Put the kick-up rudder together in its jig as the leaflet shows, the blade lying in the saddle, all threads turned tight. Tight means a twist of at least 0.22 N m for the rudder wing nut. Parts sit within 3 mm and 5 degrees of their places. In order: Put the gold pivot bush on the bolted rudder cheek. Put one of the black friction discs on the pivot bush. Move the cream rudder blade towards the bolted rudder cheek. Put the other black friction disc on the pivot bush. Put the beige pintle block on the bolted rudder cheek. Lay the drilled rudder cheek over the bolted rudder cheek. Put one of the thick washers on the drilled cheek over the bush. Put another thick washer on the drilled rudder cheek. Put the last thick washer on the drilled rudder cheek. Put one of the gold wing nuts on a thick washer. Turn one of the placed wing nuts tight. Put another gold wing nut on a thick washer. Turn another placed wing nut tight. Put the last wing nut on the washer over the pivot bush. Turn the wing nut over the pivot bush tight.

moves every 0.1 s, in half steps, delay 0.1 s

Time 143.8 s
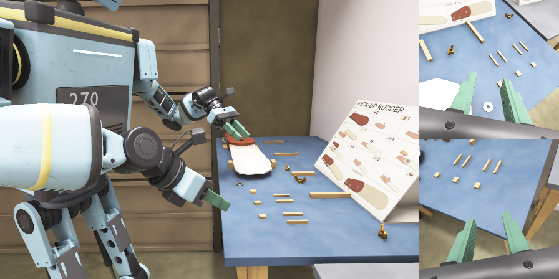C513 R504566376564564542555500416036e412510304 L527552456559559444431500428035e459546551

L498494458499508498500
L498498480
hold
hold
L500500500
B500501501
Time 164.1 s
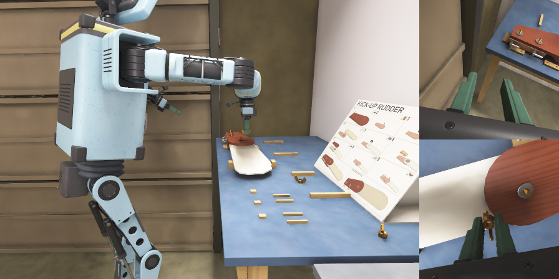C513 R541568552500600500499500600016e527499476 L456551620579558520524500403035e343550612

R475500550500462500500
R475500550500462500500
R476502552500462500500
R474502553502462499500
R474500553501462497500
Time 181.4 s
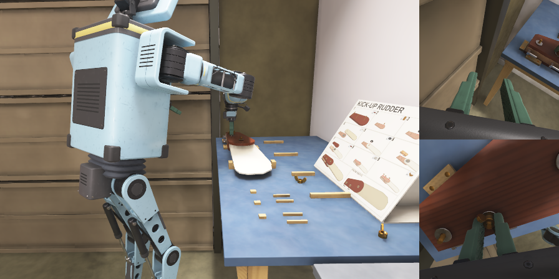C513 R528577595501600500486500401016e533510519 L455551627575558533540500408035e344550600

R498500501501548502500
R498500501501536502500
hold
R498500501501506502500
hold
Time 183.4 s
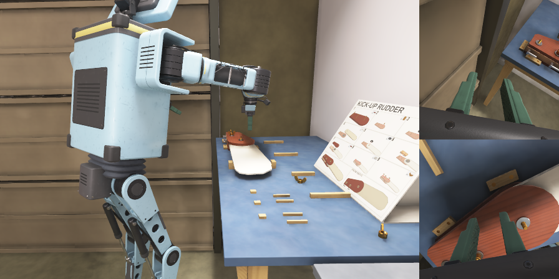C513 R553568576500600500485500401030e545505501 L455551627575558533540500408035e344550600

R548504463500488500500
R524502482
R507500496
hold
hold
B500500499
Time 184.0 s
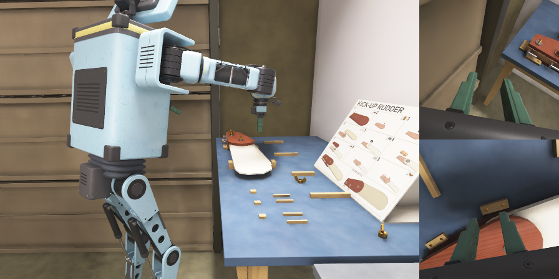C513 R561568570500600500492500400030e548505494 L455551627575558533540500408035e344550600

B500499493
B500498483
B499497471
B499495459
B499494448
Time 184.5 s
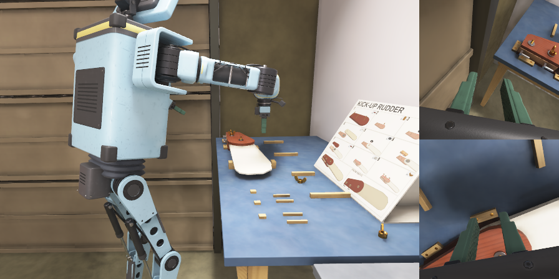C513 R566568560500600500485500401030e548505487 L464551624577558528534500406035e350550603

B499493439
B499492433
B499492428
B499492425
B499491424
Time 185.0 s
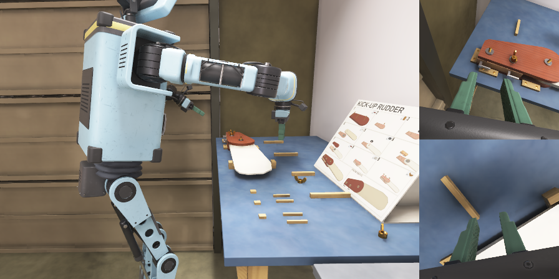C513 R577568519500600500461500408030e542505455 L494551606581558508509500400035e377550614

B499491426
B499492429
B499493434
B499493441
B499494450
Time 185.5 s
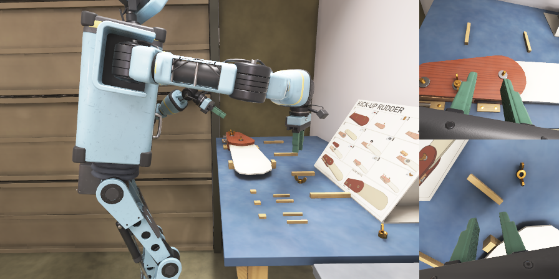C513 R577568469500600500436500423030e522505414 L523551576580558484480500402035e416550618

B499495460
B499497472
B500498484
hold
hold
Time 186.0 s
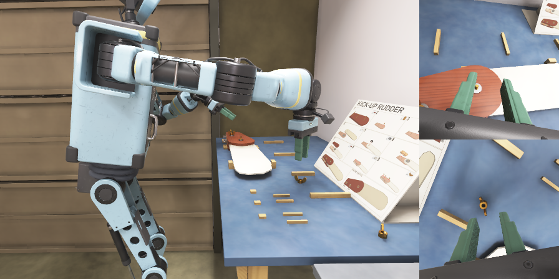C513 R573568453500600500429500429030e514505404 L530551565578558476471500404035e428550616

hold
hold
hold
hold
R503530505500498500500
R506558511500494500500
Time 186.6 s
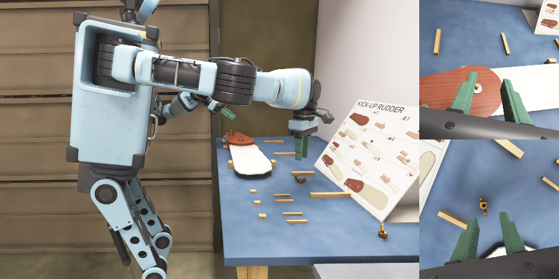C513 R574568453500600500429500429030e514505404 L529551565578558476471500404035e428550616

R507574512500492500500
R508572511499494498500
R504562507
R501546502
R500532500
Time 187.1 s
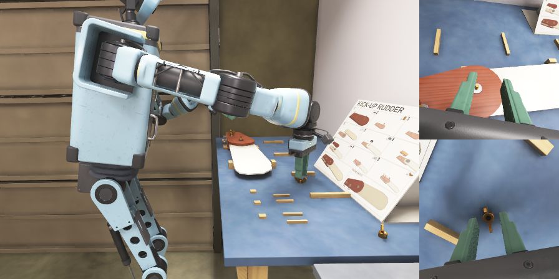C513 R575586456500600500433500426030e515513411 L530551565578558477471500404035e428550616

R500522500
hold
R500504500
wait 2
R501502502
R500502504500498500470
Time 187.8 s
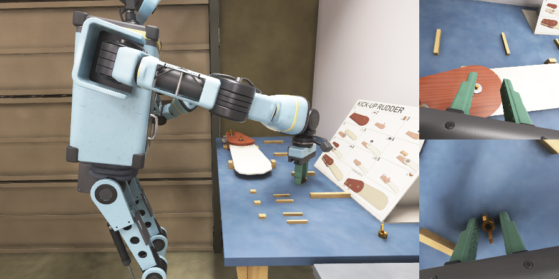C513 R575591456500600500433500426030e515516412 L529551565578558476471500404035e428550616

hold
hold
hold
hold
hold
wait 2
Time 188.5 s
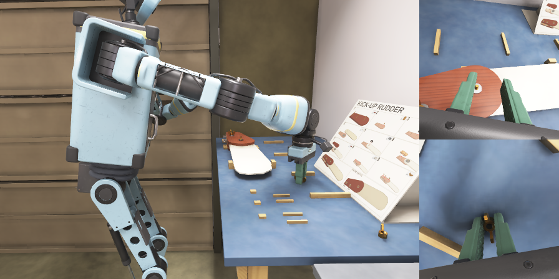C513 R575591456500600500433500425016e515516413 L529551565578558476471500404035e428550616

R500474500
R498442501
R496416502
R491412505501500502500
R485432510501490502500
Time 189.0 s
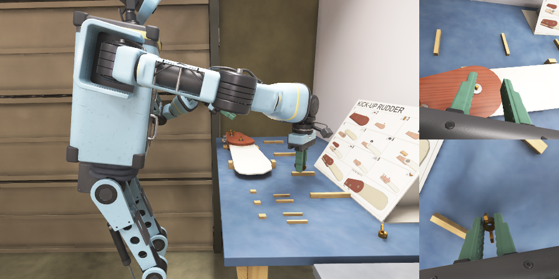C513 R574577457501600500434500425016e515511409 L530551565578558476471500404035e428550616

R477460512500480500500
R475478513500472500500
R477486512500468500500
R475494513500466500500
R474498514500466500500
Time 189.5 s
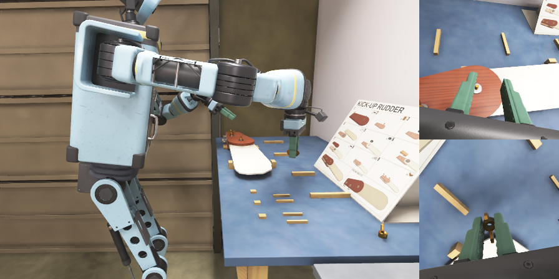C513 R568568460501600500452500412016e515506405 L529551565578558476471500404035e428550616

R470500516501468502500
R470500516499468503500
R470502516500466500500
R472502515500470500500
R482502510500482500500
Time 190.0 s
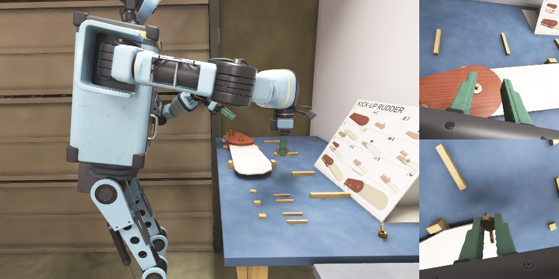C513 R560568464500600500482500402016e514506403 L530551565578558476471500404035e428550616

hold
R500500500
hold
hold
B500500505
B501500513
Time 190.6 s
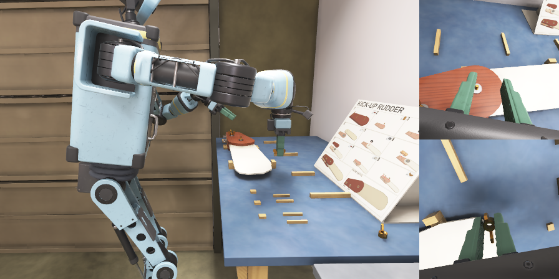C513 R559569465500600500487500401016e514506402 L529551565578558477471500404035e428550616

B502501523
B503501532
B504501540
B504502547
B504502555
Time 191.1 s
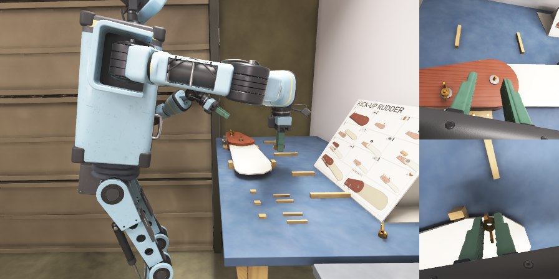C513 R563569484500600500501500400016e527506416 L521551579581558487484500401035e413550617

B505502562
B506502567
B506503572
B506503575
B506503578
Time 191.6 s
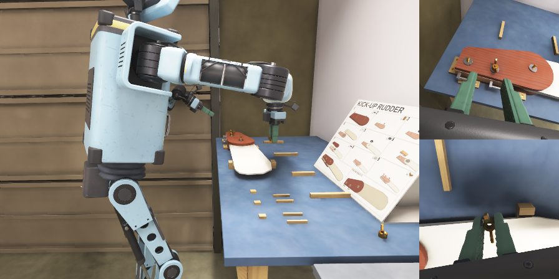C513 R565569518500600500524500403016e543506440 L501551601581558506508500400035e391550613

B507503580
B507503580
B507502579
B506502577
B506503575
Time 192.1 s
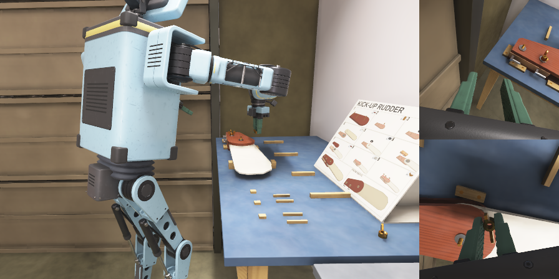C513 R555569562500600500552500415016e558506481 L469551622576558530537500407035e360550600

B506503571
B505502566
B505502560
B505502553
B504502546
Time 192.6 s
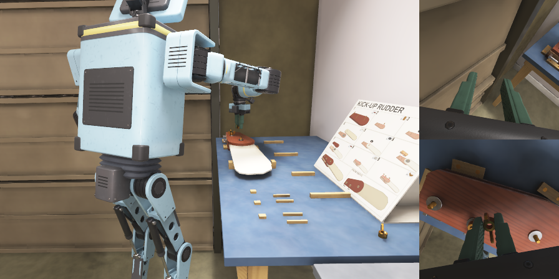C513 R536569594500600500572500430016e560506518 L439551631566558549559500420035e338550581

B503501538
B502501529
B501500520
B501500511
hold
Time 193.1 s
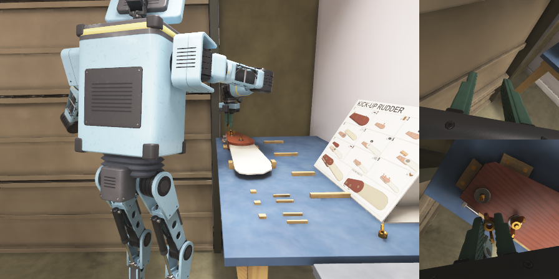C513 R525569608500600500580500439016e557506537 L424551632560558556569500427035e329550570

hold
hold
hold
R511506517
R522514532
